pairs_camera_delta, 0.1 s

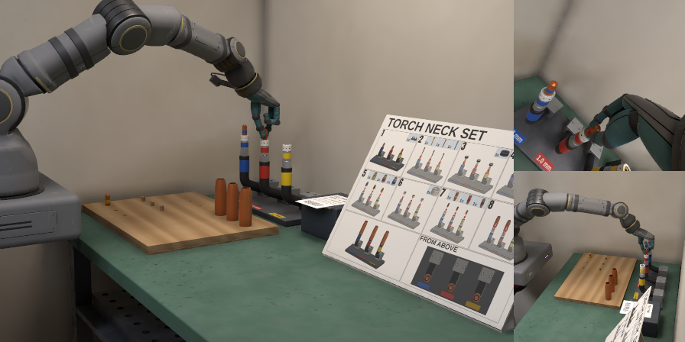R 20 -91 1616, 1 97 24, 84 -14 52, 0, tips 7 30 105, 18 45 106, 6 38 58. Base. Camera 396, 1 -98 -18

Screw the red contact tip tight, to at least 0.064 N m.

position x=+0 y=+0 z=+0 grip=+1 thumb thumb_x=+9 thumb_y=+11 thumb_z=-4 index index_x=-2 index_y=-10 index_z=-5 middle middle_x=+0 middle_y=+0 middle_z=-1
